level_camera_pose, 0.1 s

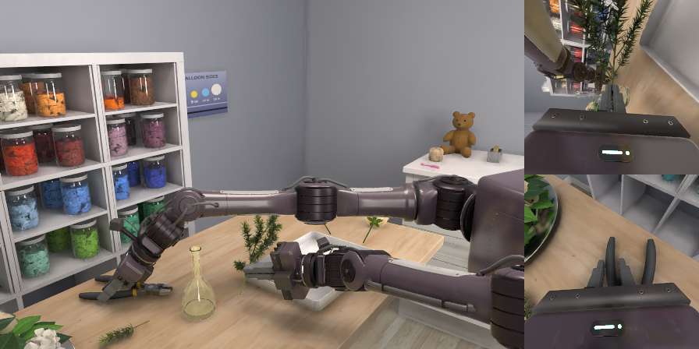R -365 516 834, -70 72 -5, -7 1 100, 25. L -33 447 798, -87 23 43, 26 96 2, 2. Camera 532, 0 28 96, 100 2 0
R409629459430572495493501600025 L492612450413523543526596502002

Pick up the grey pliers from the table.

R409629459431572495493501600022 L492612450413523543526596502000
